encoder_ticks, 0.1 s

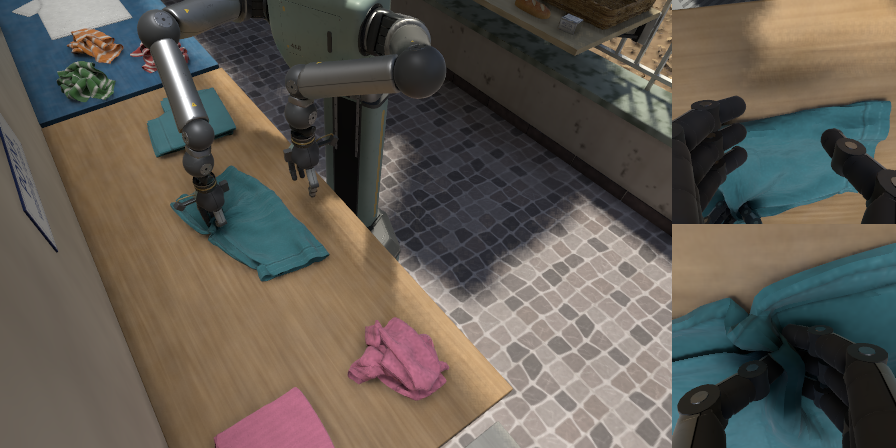R joints 100 8 -127 81 -56 15 -84, 567 -59 861, -1 0 -100, -36 -93 0, 6, tips 0 -8 141, 23 8 144, 0 15 145, -23 11 145. L joints 115 34 -115 131 -69 9 59, 395 146 982, 0 1 -100, 56 83 0, 59, tips 0 39 145, 23 -38 146, 0 -38 147, -23 -37 146. Torso joints 759. Base. Camera 1120 700 1898, -54 -34 -77, -53 85 -1
3185,2138,600,2971,1413,2220,1090,6,0,-8,141,23,8,144,0,15,145,-23,11,145,3353,2438,737,3533,1261,2148,2718,59,0,39,145,23,-38,146,0,-38,147,-23,-37,146,759,0,0,2048

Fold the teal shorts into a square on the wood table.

3179,2139,599,2970,1420,2214,1090,0,0,4,137,23,11,147,0,-2,138,-23,12,146,3353,2438,737,3531,1261,2149,2717,60,0,39,145,23,-38,146,0,-38,147,-23,-38,146,758,0,0,2048
